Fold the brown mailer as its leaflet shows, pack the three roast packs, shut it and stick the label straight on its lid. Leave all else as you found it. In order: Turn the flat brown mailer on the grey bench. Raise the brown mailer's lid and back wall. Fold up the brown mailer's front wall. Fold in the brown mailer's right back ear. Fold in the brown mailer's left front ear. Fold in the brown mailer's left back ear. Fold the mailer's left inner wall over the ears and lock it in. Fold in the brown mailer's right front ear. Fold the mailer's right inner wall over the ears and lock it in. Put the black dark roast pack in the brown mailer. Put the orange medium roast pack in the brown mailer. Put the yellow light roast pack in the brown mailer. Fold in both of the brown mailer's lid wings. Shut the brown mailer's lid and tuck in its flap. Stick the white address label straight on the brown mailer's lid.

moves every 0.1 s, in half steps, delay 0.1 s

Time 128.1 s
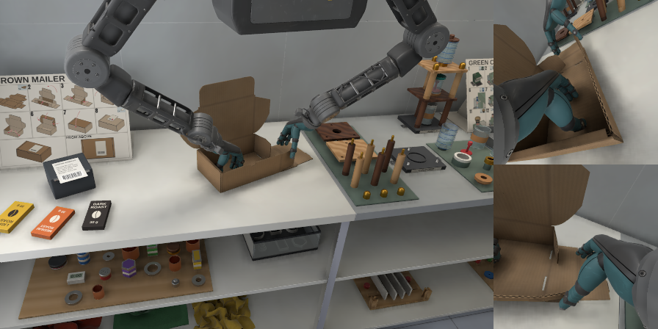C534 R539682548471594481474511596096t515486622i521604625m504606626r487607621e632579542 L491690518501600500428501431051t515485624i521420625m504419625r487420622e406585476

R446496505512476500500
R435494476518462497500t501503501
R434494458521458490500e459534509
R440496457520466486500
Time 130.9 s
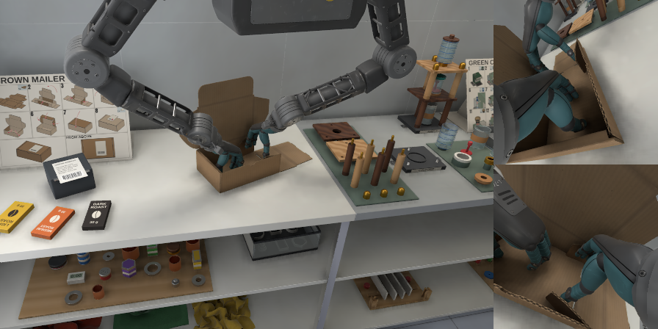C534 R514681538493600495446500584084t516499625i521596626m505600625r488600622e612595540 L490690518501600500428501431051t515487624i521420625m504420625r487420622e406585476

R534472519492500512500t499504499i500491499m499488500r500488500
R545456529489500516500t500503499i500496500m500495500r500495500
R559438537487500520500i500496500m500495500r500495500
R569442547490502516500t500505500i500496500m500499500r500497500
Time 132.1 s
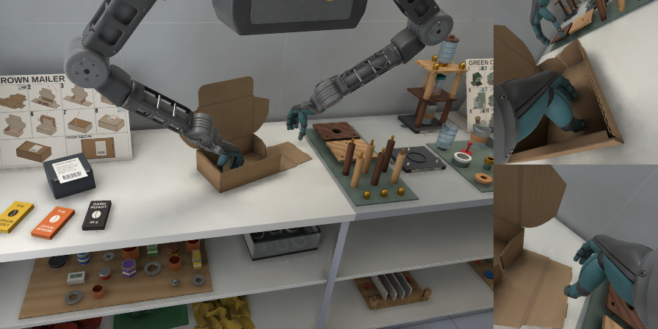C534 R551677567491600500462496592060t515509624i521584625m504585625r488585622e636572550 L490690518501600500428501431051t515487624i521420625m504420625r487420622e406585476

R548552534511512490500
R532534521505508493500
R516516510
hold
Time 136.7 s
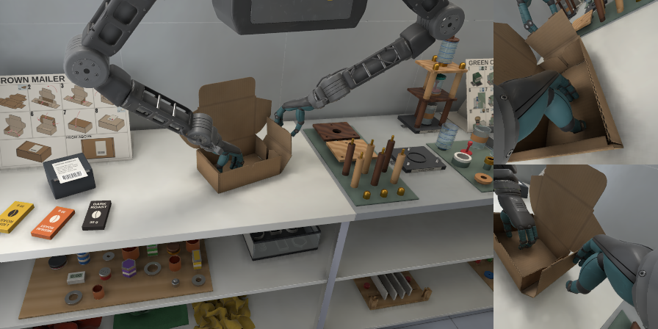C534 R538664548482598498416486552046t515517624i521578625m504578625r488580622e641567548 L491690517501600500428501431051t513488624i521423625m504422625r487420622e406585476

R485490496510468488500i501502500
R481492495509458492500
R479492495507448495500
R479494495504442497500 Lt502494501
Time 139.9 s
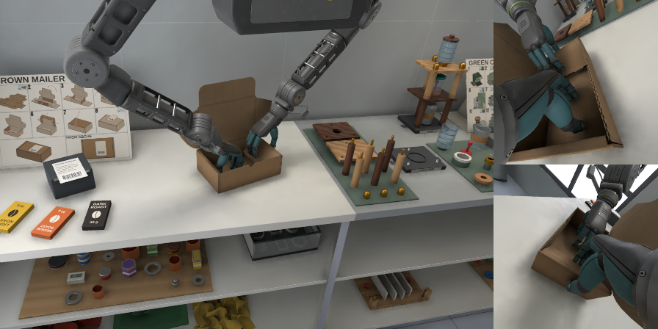C534 R519682540500600500414499449046t515519624i521579625m504580625r488575622e594571588 L491690517501600500428501431051t513488624i521422625m504421625r487420622e406585476

R509520505t500504500
R509520505t500504500r500501500 L491526497
R509520503t500503500 L496514499500500502500
R509518503t500503500 L500502500
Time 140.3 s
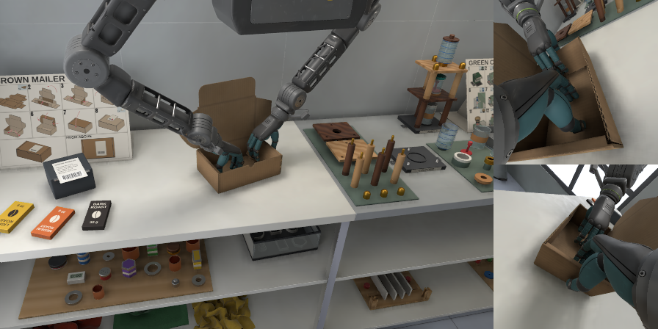C534 R521686541500600500414500449040t515524624i521579625m504580625r488576622e594573587 L490690517501600500427501431051t513488624i521422625m504421625r487420622e406585476

R509514503t500503500 L500490502e492494513
R507510505t500503500 L502480500502500502500t501499500e488490510
R505506505t500504499i500497500m500498500 L503468495520508499500t500502501i500499500
R505504503t501515496i500490499m500495499r500497500 L510464486536516498500
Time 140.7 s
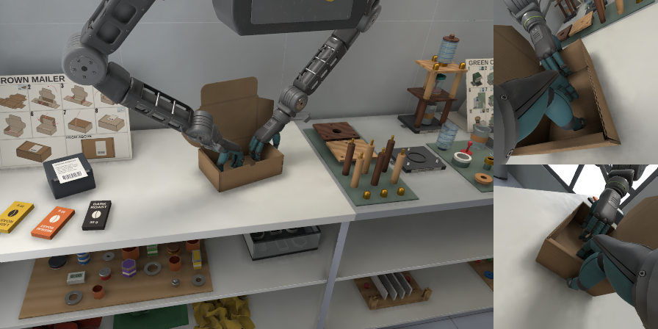C534 R522688542500600500414500449039t516526625i521579625m504580626r488576622e594573587 L491687518501600501427502432047t515484624i521422626m504421625r487420622e405584478

R504504499t502525491i500484497m500492498r500496499 L511468480538520498500
R502504502t502525491i499484497m500492498r500496499 L508474488532518497500
R501500504t502520492i499483496m500492498r500496499 L505476493528514495500
L507478491526514496500
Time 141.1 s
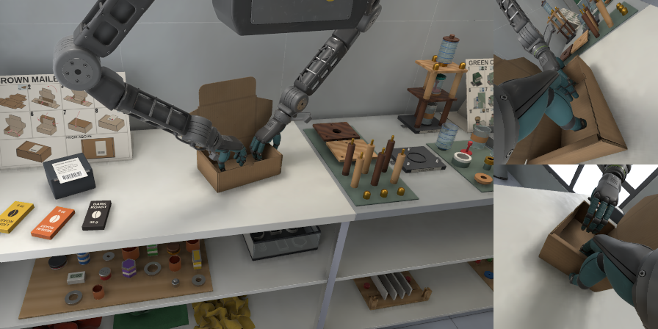C534 R523688542500600500414500449021t516537621i521573625m504573624r488572621e594573587 L493680516505597525419519444050t515486625i521421626m504421625r487420622e405582465

Rt502517494i500484497m500494499r500497500 L506478489526514496500e516492438
Ri500487497m500495500r500498500 L507476493525518494500e508490460
Rt502513495i500487497m500495500r500498500 L511474492523520494500
R500500500t502515494i499486496m500494499r500498500 L511470494523522492500
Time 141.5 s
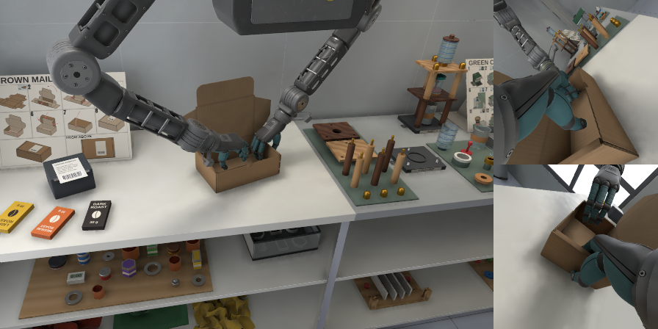C534 R523688542500600500414500449010t515543621i521567624m504567624r488569621e594573587 L494675514512591540415530457050t515486625i521421626m504421625r487420622e407580454

Rt502516494i499486496r500498500 L518464499519524493500
Ri499487496m500495498r500498500 L524458500511528494500
Rt503514494r500498500 L531462505502526500500
Ri500486496 L526474508495518505500
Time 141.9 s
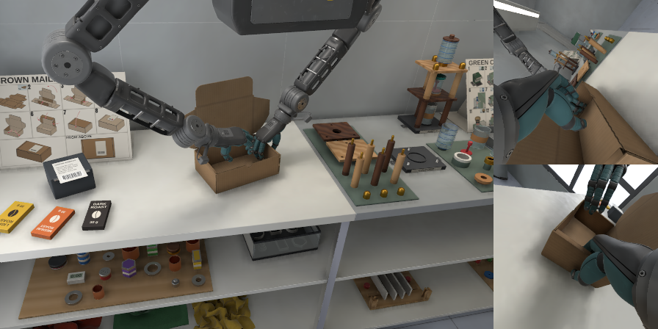C534 R523688542500600500414500449005t515545621i520564624m504565624r488566621e594573587 L499667514523585547411538476050t515486625i521421626m504421625r487420622e401578461

Rm501494499r500498500 L530482509491512508500
Rm501494498 L526486508491510508500
Rt502516493i499486495r500498500 L519486507489508508500
L512488508489506510500
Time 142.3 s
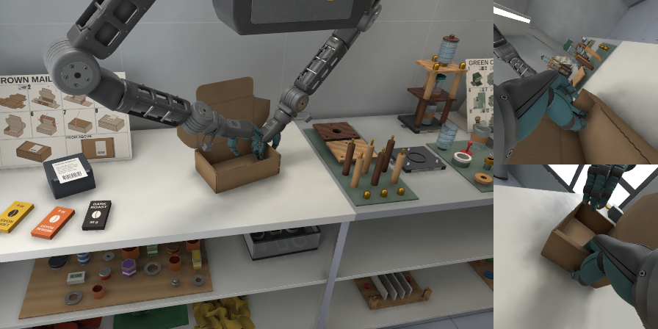C534 R523688542500600500414500449004t516545621i521564624m504564624r488565621e594573587 L504664516523589540407532483050t515486625i521421626m504421625r487420622e407580453

L522488510485506517500
Ri499485495m500494498r500497499 L531488517480508528500e589540463
L538488524475506535500e594550490
L541488528471504543500e586562530
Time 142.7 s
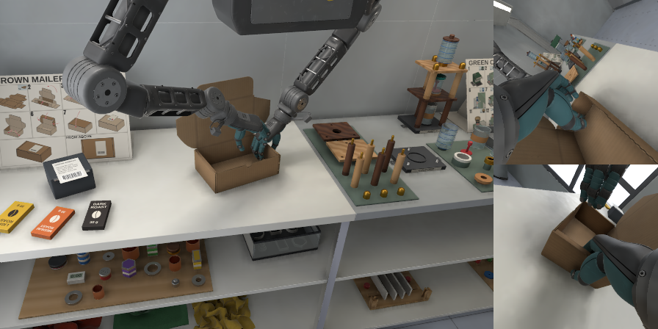C534 R523688542500600500414500449004t515544621i520563624m504564624r487564621e594573587 L509661518509596525402513485050t515486625i521421626m504421625r487420622e426587441

L552490534467502556500e595578581
L561496538465498567500e616580610
L560506541470492564500
L548512531478488548500
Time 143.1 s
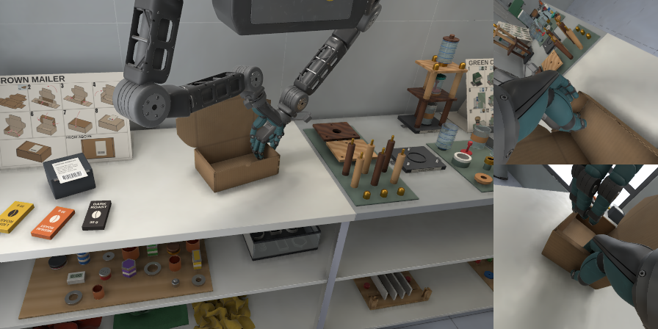C534 R523688542500600500414500449004t515544621i520563624m504564624r487563621e594573587 L518660524473596505404474485050t515486625i521421626m504421625r487420622e441599454

L525510514488492526500
hold
hold
hold
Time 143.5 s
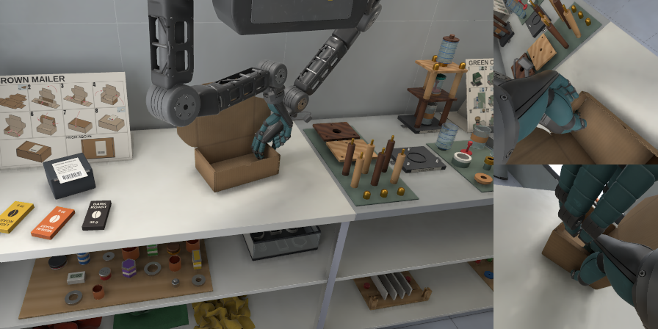C534 R523688542500600500414500449004t515544621i520563624m504563624r487563621e594573587 L522662526458590497411458483050t515486625i521421626m504421625r487420622e457604464

Rt503516493i500485494m500494497
hold
R500500502
hold
hold
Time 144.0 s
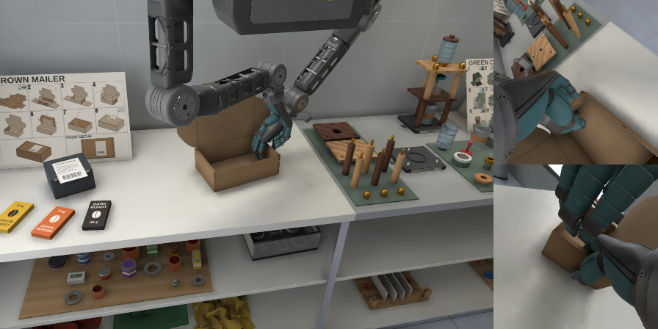C534 R523688542500600500414500449004t515544622i520563624m504563624r487563620e594573587 L522662526458591497411458483050t515486625i521421626m504421625r487420622e457604464

hold
L501514504500504500500
R500502500t502515494i500485495r500498499 L501528508500508500500
L501532508
R500504500 L500528502
